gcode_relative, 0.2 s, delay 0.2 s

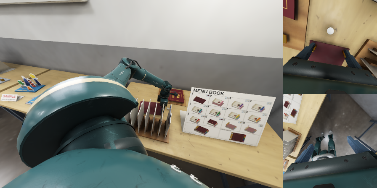R 375 -182 457, 0 0 -100, 0 -100 0, 110. L 481 425 26, 0 0 -100, -63 -77 0, 95. Base. Head 59 40. Camera 73 73 601, 40 65 -64, 86 -52 0

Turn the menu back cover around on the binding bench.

T2 G91 G1 X0.3 Y-0.2 Z-0.9 A0.0 B0.0 C0.0 S85.0
